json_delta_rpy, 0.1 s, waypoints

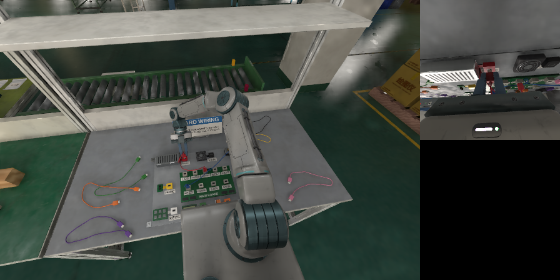R 500 204 47, -58 0 -81, 0 -100 -1, 16. Base. Camera -3 138 803, 60 -10 -79, -16 -99 0

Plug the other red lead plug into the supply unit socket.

{"arm": {"position": {"x": -0.2, "y": 0.3, "z": -11.1}, "rotation": {"roll": 0.0, "pitch": -0.1, "yaw": 0.0}, "grip": 0.00}, "base": {"forward": 0.2, "left": 0.0, "turn_left": 0.0}}
